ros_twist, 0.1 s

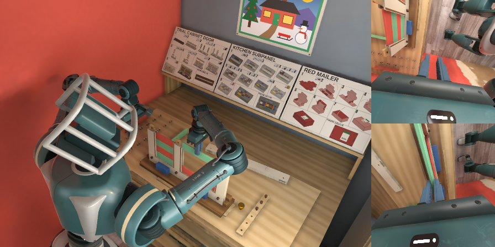R 500 -75 263, 0 0 -100, -100 0 0, 7. L 322 135 365, 0 0 -100, -100 -1 0, 18. Base. Camera -306 -621 1154, 63 49 -61, 63 -78 3

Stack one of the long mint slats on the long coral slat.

right_twist: {linear: {x: 0.000, y: 0.000, z: -0.035}, angular: {x: 0.00, y: 0.00, z: 0.00}}
right_gripper: {position: 0.000}
left_twist: {linear: {x: 0.000, y: 0.000, z: 0.000}, angular: {x: 0.00, y: 0.00, z: 0.00}}
left_gripper: {position: 0.018}
cmd_vel: {linear: {x: 0.000, y: 0.000}, angular: {z: 0.00}}
